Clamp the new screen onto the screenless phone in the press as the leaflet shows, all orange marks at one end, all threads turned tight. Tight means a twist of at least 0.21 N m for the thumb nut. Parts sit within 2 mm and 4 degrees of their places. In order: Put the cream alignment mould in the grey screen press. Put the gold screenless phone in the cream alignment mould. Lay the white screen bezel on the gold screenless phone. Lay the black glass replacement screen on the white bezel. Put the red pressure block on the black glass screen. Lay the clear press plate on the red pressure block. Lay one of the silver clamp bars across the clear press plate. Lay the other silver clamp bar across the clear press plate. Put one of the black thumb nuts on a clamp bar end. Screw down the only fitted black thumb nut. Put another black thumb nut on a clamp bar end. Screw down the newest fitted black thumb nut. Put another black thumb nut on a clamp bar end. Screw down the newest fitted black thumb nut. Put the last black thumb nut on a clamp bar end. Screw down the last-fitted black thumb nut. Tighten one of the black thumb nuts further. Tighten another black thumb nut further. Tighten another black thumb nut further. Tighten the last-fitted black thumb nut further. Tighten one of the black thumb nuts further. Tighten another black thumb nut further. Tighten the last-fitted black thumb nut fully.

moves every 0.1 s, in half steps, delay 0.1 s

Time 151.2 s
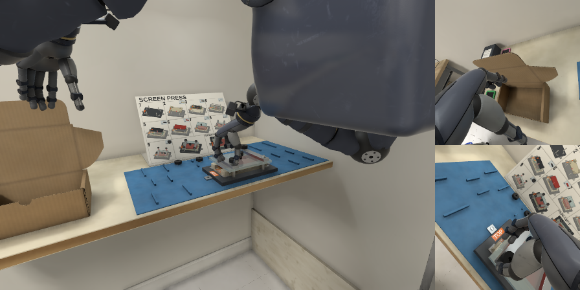C516 R502555408500600500425500566036t515521624i524572625m506572625r490540566l479539560e593540387 L411506371500600500590500456096t515512623i521394624m504394625r487393622l472396602e415498291

R545500484t501502500
R546500536t498499500
R552502555
R553504553m498492498 L502500504
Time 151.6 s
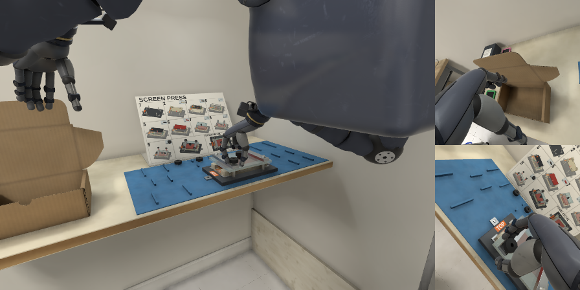C516 R510554410499600500425499566040t516522624i525578626m507576626r490540566l479539560e603539388 L410507370500600500590500456096t515512623i521394624m504394625r487393622l472396602e415498291

R508504549m499494498
R456500540i498491499m500499500 L504498501
R446498505i500498500 L498500499
R463500470
